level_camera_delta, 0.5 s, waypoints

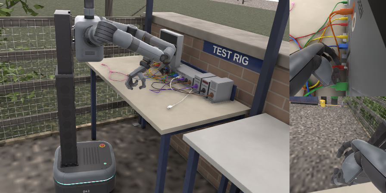R -8 577 1364, 15 88 -45, -99 15 -4, 18, tips 17 23 108, 26 71 109, 6 44 75, -13 40 67. L 233 696 2010, 52 83 19, 75 -34 -57, 0, tips 14 -37 108, 25 -55 111, 6 -45 64, -14 -43 57. Base. Camera 1568, 3 41 91, 100 -7 0

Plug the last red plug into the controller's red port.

R500500499500500500501t500500500i500500500m500500500r500500500 L493501493500500501501t504491495i499511493m500500499r500500500 B500500499
